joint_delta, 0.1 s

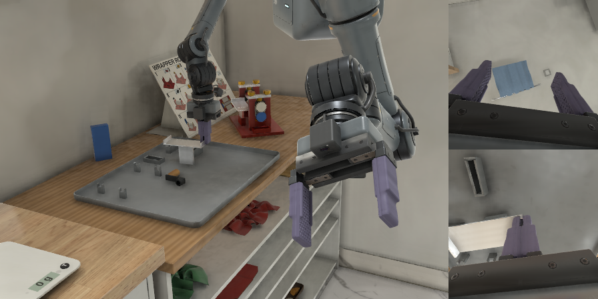R joints 71 72 -122 118 -46 -26 63, 261 -364 940, 0 0 -100, -90 44 0, 3. L joints -20 0 66 134 0 -70 -10, 161 702 1208, 19 82 -54, -77 47 44, 94. Torso joints 625. Base. Camera 331 1212 1499, -8 -93 -35, -99 10 -4

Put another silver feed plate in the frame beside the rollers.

R506507503509489500504497 L499500499500501500500500 B500500500
